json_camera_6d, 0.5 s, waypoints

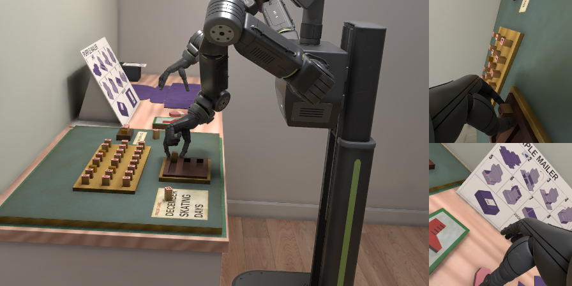R -150 -205 2039, -6 95 30, -100 -5 -2, 81, tips 13 -10 103, 18 89 104, 3 90 105, -11 90 102, -24 88 86. L -111 30 1530, -8 97 -25, 99 10 6, 13, tips 12 -21 105, 13 -57 105, 5 -37 58, -8 -34 52, -18 -33 48. Base. Camera 1343, 6 -95 -30
{"right": {"position": [-0.150, -0.205, 2.039], "rotation": [0.005, 0.299, -0.954, -0.998, -0.053, -0.022], "gripper": 0.081, "thumb": [0.013, -0.010, 0.103], "index": [0.018, 0.089, 0.104], "middle": [0.003, 0.090, 0.105], "ring": [-0.011, 0.090, 0.102], "little": [-0.024, 0.088, 0.086]}, "left": {"position": [-0.111, 0.030, 1.530], "rotation": [-0.079, 0.241, 0.967, 0.993, 0.100, 0.056], "gripper": 0.013, "thumb": [0.012, -0.021, 0.105], "index": [0.013, -0.057, 0.105], "middle": [0.005, -0.037, 0.058], "ring": [-0.008, -0.034, 0.052], "little": [-0.018, -0.033, 0.048]}, "base": [0.000, 0.000, 0.000]}

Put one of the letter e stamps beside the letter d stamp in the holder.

{"right": {"position": [-0.150, -0.205, 2.039], "rotation": [0.005, 0.299, -0.954, -0.998, -0.053, -0.022], "gripper": 0.081, "thumb": [0.013, -0.010, 0.103], "index": [0.018, 0.089, 0.104], "middle": [0.003, 0.090, 0.105], "ring": [-0.011, 0.090, 0.102], "little": [-0.024, 0.088, 0.086]}, "left": {"position": [-0.113, -0.002, 1.532], "rotation": [-0.102, 0.213, 0.972, 0.993, 0.077, 0.087], "gripper": 0.015, "thumb": [0.012, -0.021, 0.105], "index": [0.013, -0.058, 0.105], "middle": [0.005, -0.036, 0.062], "ring": [-0.008, -0.033, 0.055], "little": [-0.017, -0.033, 0.049]}, "base": [0.000, 0.000, 0.000]}
